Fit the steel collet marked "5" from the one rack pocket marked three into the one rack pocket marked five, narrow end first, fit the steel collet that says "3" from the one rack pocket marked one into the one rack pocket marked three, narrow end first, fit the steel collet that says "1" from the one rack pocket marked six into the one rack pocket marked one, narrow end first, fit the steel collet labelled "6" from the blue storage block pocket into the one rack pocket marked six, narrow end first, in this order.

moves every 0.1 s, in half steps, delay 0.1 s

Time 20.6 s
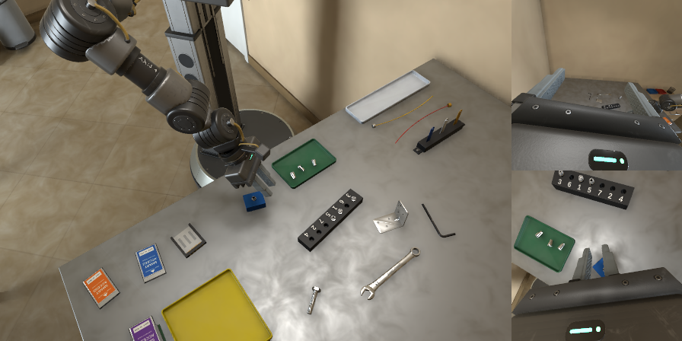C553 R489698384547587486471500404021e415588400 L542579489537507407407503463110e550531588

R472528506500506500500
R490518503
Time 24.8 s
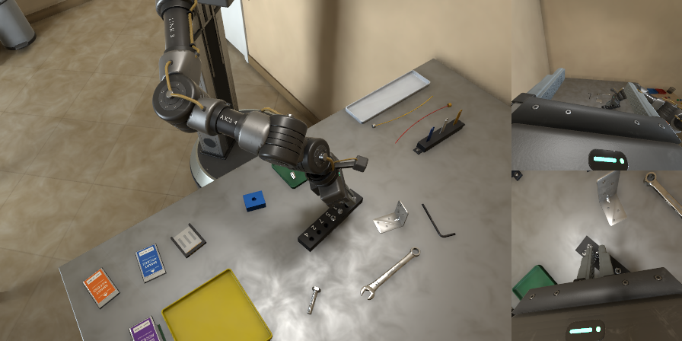C553 R536704377549587503507500400010e448641402 L542579489537507407407504463110e550531588

R500518500
R500520500
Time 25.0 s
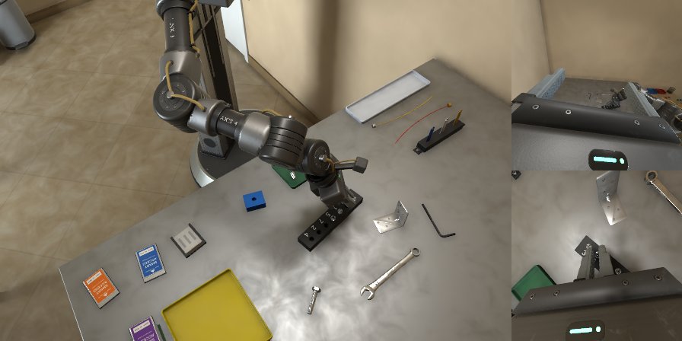C553 R536706377549587503507500400010e448642402 L542579489537507407407504463110e550531588

R500516500
R500510502
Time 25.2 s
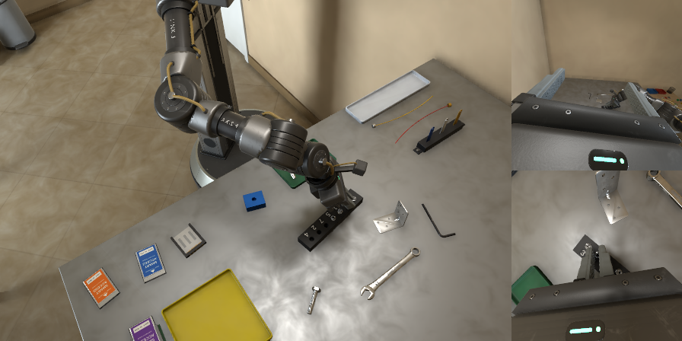C553 R536707377549587503507500400010e448643402 L542579489537507407407503463110e550531588

hold
hold
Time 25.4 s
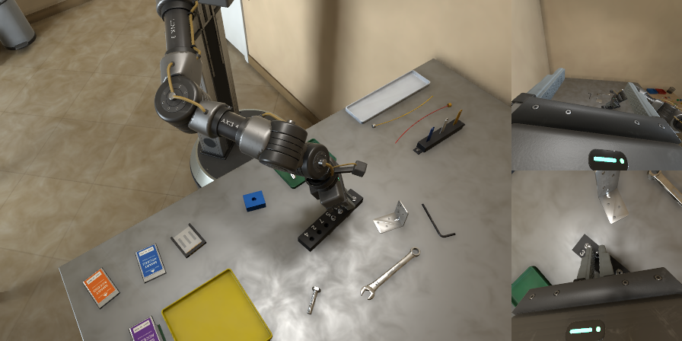C553 R536708377549587503507500400010e448643402 L542578489537507407407503463110e550531588

hold
R500502500
R500500500500500500500
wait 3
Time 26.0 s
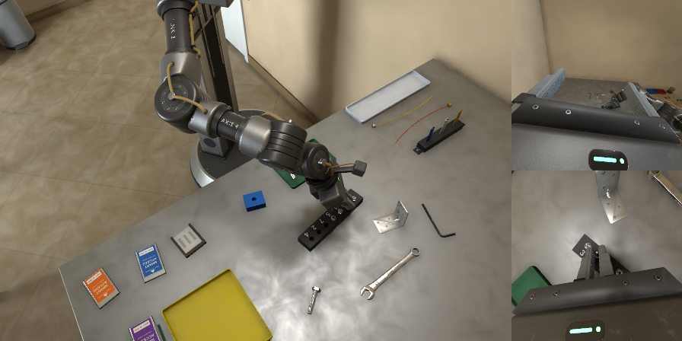C553 R536708377549587503507500400010e448643402 L542579489537507407407504463110e550531588

R500500500500500500510
hold
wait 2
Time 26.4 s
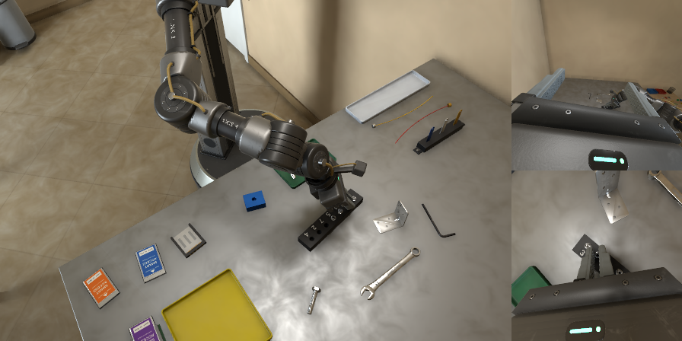C553 R536708377549587503507500400016e448643402 L542579489537507407407504463110e550531588

hold
hold
R500486500
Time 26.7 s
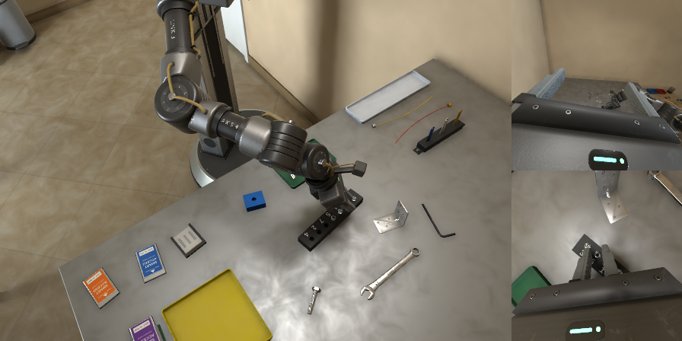C553 R536708377549587503507500400020e448643402 L542579489537507407407504463110e550531588

R500470502500500500540
R496454500500500500540
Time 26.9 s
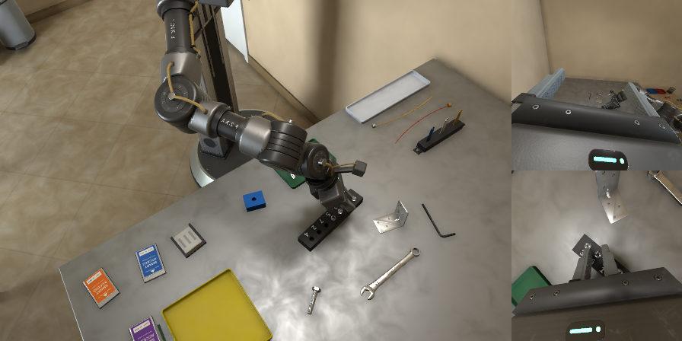C553 R536708377549587503507500400020e448643402 L542579489537507407407503463110e550531588

R490446501500500500540
R482434499500500500540
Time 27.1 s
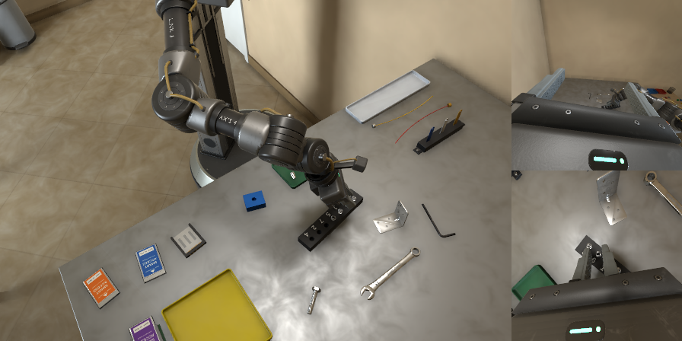C553 R536703377549587503507500400020e447641401 L542579489537507407407503463110e550531588

R474426498502500500540
R470426498502500500540e471452484
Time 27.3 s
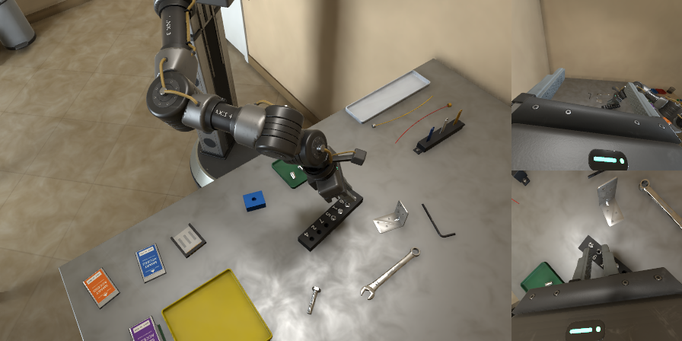C553 R534697377549587503506499400020e445638400 L542579489537507407407503463110e550532588

R472434500500500500540e473450484
R476450500500498500540e475456488
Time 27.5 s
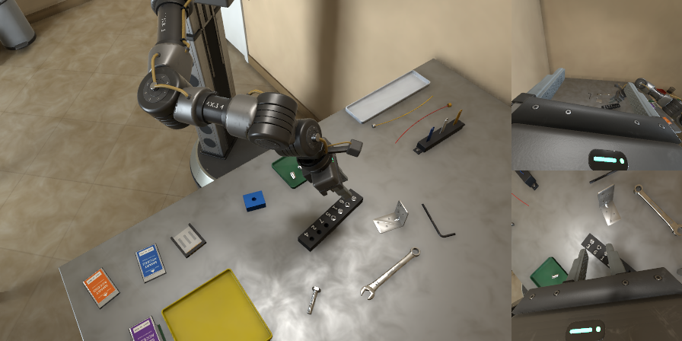C553 R532691377549587503506500400034e442633399 L542579489537507407407503463110e550532588

R484464501500498500540e480466493
R492482499502500500540e492480495
